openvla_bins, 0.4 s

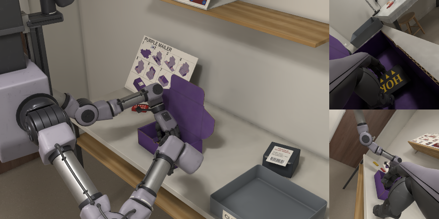R 5 184 1528, -11 60 79, -28 -78 56, 57, tips 15 11 124, 24 83 125, 5 83 125, -14 83 122, -36 84 109. L 1 143 1943, 2 87 50, -62 -38 69, 49, tips 14 -14 124, 23 -78 125, 5 -78 125, -14 -78 121, -33 -72 109. Base. Camera 1872, -2 -87 -50

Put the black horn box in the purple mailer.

128 128 128 128 128 128 152 128 128 128 128 128 128 128 128 128 128 128 128 128 128 128 128 115 121 128 128 128 136 127 142 130 128 120 129 128 122 129 128 124 128 128 127 128 128 128 128
